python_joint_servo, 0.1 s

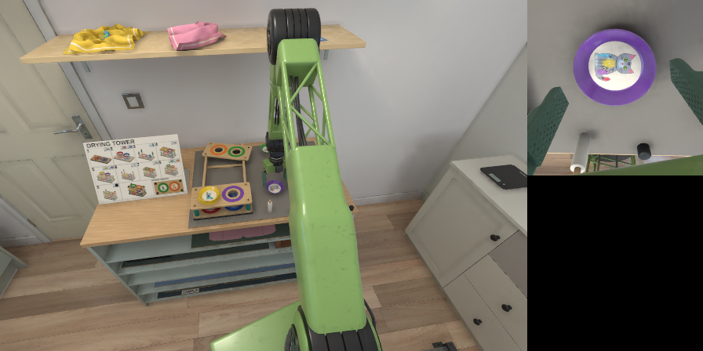R joints 17 54 112 0 14 -19, 768 -222 71, 0 0 -100, 3 -100 0, 104. Torso joints 816. Base. Camera 16 162 921, 66 -28 -69, -39 -92 0
arm.servo_j([0.304, 0.936, 1.959, 0.003, 0.245, -0.335])
arm.gripper.move(0.104)
torso.move(0.816)
base.move(0.000, 0.000, 0.000)

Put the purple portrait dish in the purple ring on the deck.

arm.servo_j([0.305, 0.945, 1.958, 0.014, 0.238, -0.332])
